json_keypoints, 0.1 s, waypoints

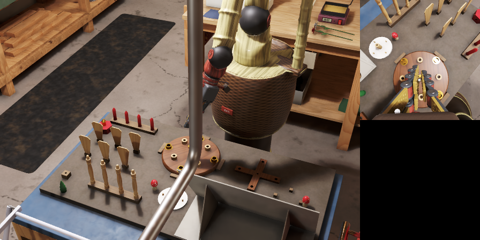R 533 64 198, 36 -20 -91, -48 -88 0, 4. Base. Camera 1538 907 1245, -59 -52 -62, -65 76 -3
{"arm": {"points": [489.3, 88.5, 307.0, 538.7, 75.0, 197.8, 526.9, 53.6, 197.8]}, "base": [0.0, 0.0, 0.000]}

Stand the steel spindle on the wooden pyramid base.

{"arm": {"points": [489.3, 88.5, 303.6, 537.7, 73.0, 194.4, 528.1, 55.5, 194.5]}, "base": [0.1, 0.2, 0.000]}
